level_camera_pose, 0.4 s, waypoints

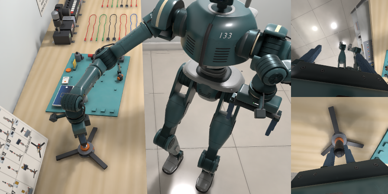R -261 920 676, 1 100 2, -31 -1 95, 28. L 312 653 532, 0 100 0, -85 0 53, 110. Base. Camera 1025, 0 71 70, 100 0 0
R435730419501600502469499595028 L578663383500600500415500553110 B500500500

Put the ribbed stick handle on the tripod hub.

R435733419501600502469499595000
